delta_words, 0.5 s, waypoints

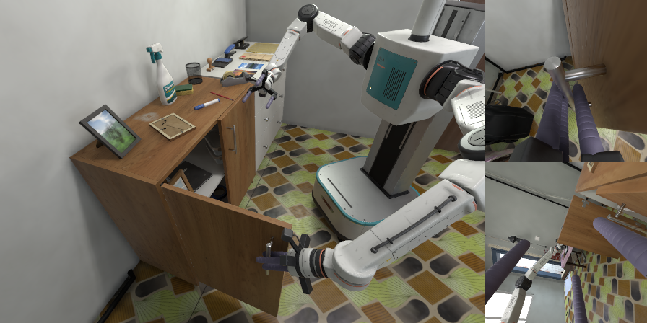R 40 475 988, -37 7 -93, -84 40 36, 116. L 31 656 321, -77 54 33, 39 0 92, 21. Camera 1328, -3 65 76, 100 5 0

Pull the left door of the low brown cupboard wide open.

R right 0 tipaway 0 L left 20 down 1 near 30 cw 1 tipleft 1 close 4
